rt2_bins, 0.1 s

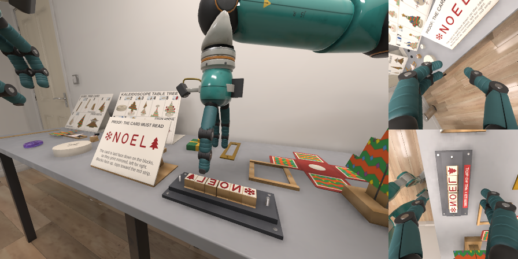R 425 -112 112, 1 1 -100, 82 -57 0, 107, tips 0 -63 149, 12 61 150, -12 62 150. L 487 222 231, 55 -3 -84, -83 -13 -54, 40, tips 0 29 146, 12 -28 147, -12 -28 146. Base. Camera 190 -20 205, 96 -21 -21, -21 -98 0

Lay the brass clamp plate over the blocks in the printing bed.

0 128 128 128 128 128 128 0 128 128 128 128 129 128 128 130 127 128 128 128 128 128 128 172 128 128 128 128 128 128 128 128 128 128 128 128
